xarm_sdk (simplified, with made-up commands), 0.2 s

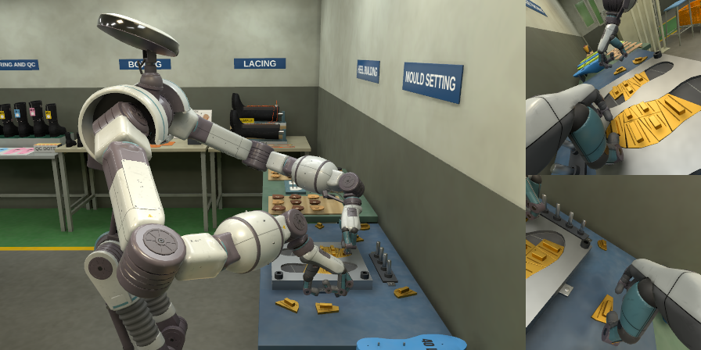R 604 -270 865, -1 0 -100, 100 -9 -1, 26, tips 24 26 133, 25 90 135, 8 54 93. L 713 46 860, -5 -9 -99, 1 100 -9, 16, tips 24 -33 133, 26 -83 135, 8 -56 79. Base. Camera 439 -1426 1547, -2 97 -26, 100 1 -1
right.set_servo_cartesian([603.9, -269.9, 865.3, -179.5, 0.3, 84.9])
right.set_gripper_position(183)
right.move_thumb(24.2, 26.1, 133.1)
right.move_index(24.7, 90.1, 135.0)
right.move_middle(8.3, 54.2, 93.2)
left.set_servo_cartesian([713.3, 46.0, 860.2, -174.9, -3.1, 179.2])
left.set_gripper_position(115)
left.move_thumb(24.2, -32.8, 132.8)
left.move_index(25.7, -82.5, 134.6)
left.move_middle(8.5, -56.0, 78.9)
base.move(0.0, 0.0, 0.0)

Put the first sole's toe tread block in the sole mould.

right.set_servo_cartesian([604.5, -271.2, 848.3, -179.5, 0.3, 84.4])
right.set_gripper_position(184)
right.move_thumb(24.3, 25.8, 133.1)
right.move_index(24.7, 89.9, 135.2)
right.move_middle(8.2, 54.2, 93.3)
left.set_servo_cartesian([711.0, 45.7, 856.2, -174.9, -3.2, 178.9])
left.set_gripper_position(10)
left.move_thumb(24.2, -37.8, 131.8)
left.move_index(26.7, -76.5, 132.7)
left.move_middle(8.5, -56.1, 78.9)
base.move(-0.2, 0.1, 0.0)
